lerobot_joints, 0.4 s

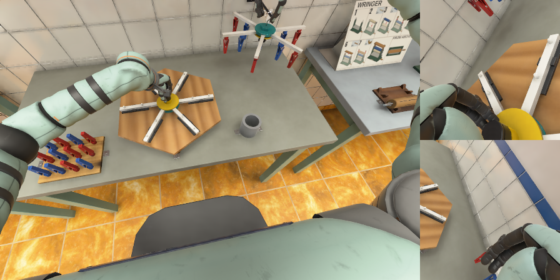R joints 78 69 -47 85 117 -86 24, 581 -265 352, 0 0 -100, 82 57 0, 26, tips 13 20 105, 18 59 105, 3 59 105. L joints 64 36 -58 91 66 -78 65, 560 51 124, -1 1 -100, -91 41 1, 25, tips 14 -21 104, 18 -58 105, 3 -59 105. Torso joints 278. Base. Camera 109 -14 587, 46 -10 -88, -19 -98 2
{"right_j1.pos": 78.0, "right_j2.pos": 68.8, "right_j3.pos": -46.6, "right_j4.pos": 84.8, "right_j5.pos": 117.3, "right_j6.pos": -86.1, "right_j7.pos": 24.1, "right_grip.pos": 32, "right_thumb_x.pos": 12.7, "right_thumb_y.pos": 20.0, "right_thumb_z.pos": 104.7, "right_index_x.pos": 17.7, "right_index_y.pos": 58.7, "right_index_z.pos": 105.0, "right_middle_x.pos": 3.1, "right_middle_y.pos": 58.7, "right_middle_z.pos": 105.5, "left_j1.pos": 64.1, "left_j2.pos": 35.9, "left_j3.pos": -57.8, "left_j4.pos": 91.5, "left_j5.pos": 66.2, "left_j6.pos": -78.5, "left_j7.pos": 64.6, "left_grip.pos": 31, "left_thumb_x.pos": 13.7, "left_thumb_y.pos": -21.0, "left_thumb_z.pos": 104.2, "left_index_x.pos": 17.6, "left_index_y.pos": -58.1, "left_index_z.pos": 105.2, "left_middle_x.pos": 2.9, "left_middle_y.pos": -58.6, "left_middle_z.pos": 105.3, "t1.pos": 277.8, "forward.pos": 0.0, "left.pos": 0.0, "turn_left.pos": 0.0}

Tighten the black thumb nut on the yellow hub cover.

{"right_j1.pos": 78.1, "right_j2.pos": 68.8, "right_j3.pos": -46.6, "right_j4.pos": 84.8, "right_j5.pos": 117.2, "right_j6.pos": -86.1, "right_j7.pos": 24.1, "right_grip.pos": 32, "right_thumb_x.pos": 12.9, "right_thumb_y.pos": 20.4, "right_thumb_z.pos": 104.7, "right_index_x.pos": 17.7, "right_index_y.pos": 58.8, "right_index_z.pos": 105.0, "right_middle_x.pos": 3.2, "right_middle_y.pos": 58.8, "right_middle_z.pos": 105.5, "left_j1.pos": 65.8, "left_j2.pos": 34.8, "left_j3.pos": -53.1, "left_j4.pos": 73.2, "left_j5.pos": 106.5, "left_j6.pos": -72.3, "left_j7.pos": -14.3, "left_grip.pos": 12, "left_thumb_x.pos": 13.5, "left_thumb_y.pos": -30.2, "left_thumb_z.pos": 102.1, "left_index_x.pos": 17.5, "left_index_y.pos": -50.4, "left_index_z.pos": 103.3, "left_middle_x.pos": 3.3, "left_middle_y.pos": -54.4, "left_middle_z.pos": 104.1, "t1.pos": 277.8, "forward.pos": -0.1, "left.pos": 0.0, "turn_left.pos": 0.0}
